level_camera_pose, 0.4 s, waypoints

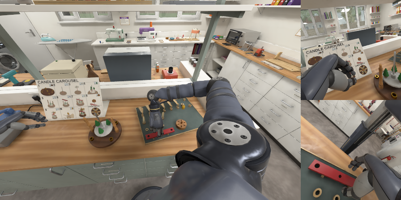R 49 571 337, 0 100 0, 18 0 -98, 55, tips 15 11 125, 23 82 126, 6 81 125, -10 40 66, -22 40 59. L -534 426 292, 53 78 34, 0 40 -92, 5, tips 15 -37 125, 21 -57 126, 4 -57 126, -12 -57 122, -28 -60 109. Base. Head -41 43. Camera 638, 0 68 73, 100 0 0
R512643334500600500518500402055t500500500i500500500m500500500r500500500l500500500 L367607323553578534500540408005t500500500i500500500m500500500r500500500l500500500 B500500500 E500500

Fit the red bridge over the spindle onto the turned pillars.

R517646335500600500529500404055r500500499l500500499 Lt500501501l500501500
